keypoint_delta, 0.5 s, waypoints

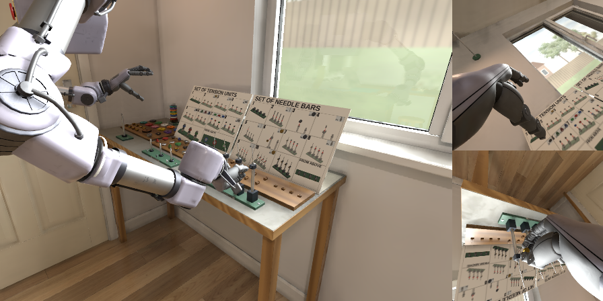R 50 310 655, 70 4 72, -44 81 38, 7, tips 15 37 124, 22 59 124, 5 59 125, -12 43 56, -28 40 51. L -338 136 1117, 83 37 41, -39 92 -3, 96, tips 15 12 123, 26 -105 124, 5 -106 125, -16 -106 122, -40 -102 103. Base. Camera 434, 0 35 94, 100 -1 0

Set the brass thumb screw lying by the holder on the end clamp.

R505497505495504504508497491t500509497i500496499m500494498r500500500l500500500 L500500500500500500501500500t500500500i500500500m500500500
